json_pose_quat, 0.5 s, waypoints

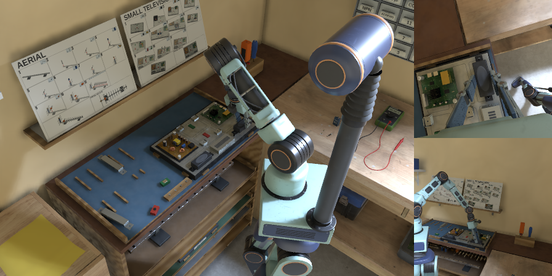R 190 -510 87, -18 -29 -94, -84 55 -1, 39. Base. Camera 173 936 1299, 9 -73 -68, -99 -14 1
{"arm": {"position": [0.190, -0.510, 0.087], "rotation": [0.152, 0.467, -0.867, 0.085], "gripper": 0.039}, "base": [0.000, 0.000, 0.000]}

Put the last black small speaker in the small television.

{"arm": {"position": [0.193, -0.509, 0.075], "rotation": [0.151, 0.471, -0.865, 0.086], "gripper": 0.030}}
